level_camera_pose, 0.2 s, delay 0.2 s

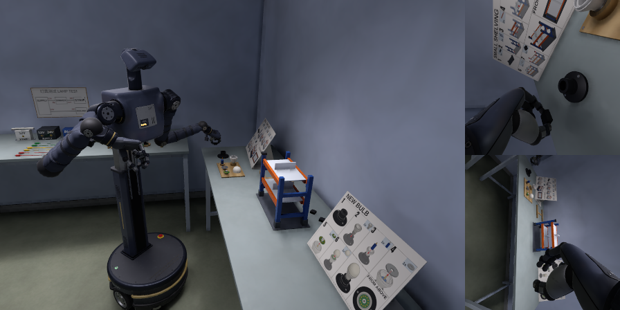R -349 472 996, 49 82 -31, 57 -3 82, 24, tips 15 28 124, 24 67 126, 6 66 126, -10 40 66, -21 39 60. L -115 759 2072, -11 83 54, -98 1 -21, 9, tips 15 -30 124, 15 -66 125, 6 -44 66, -10 -41 58, -21 -40 53. Base. Camera 855, 1 38 92, 100 -3 0
R413618499549582469557497582024t500500500i500500500m500500500r500500500l500500500 L471690768489583554402501479009t500500500i500500500m500500500r500500500l500500500 B500500500

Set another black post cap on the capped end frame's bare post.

Rm500499500 L484680750498585552400498499000t502485495i502515496m500500497r500499498l500499498
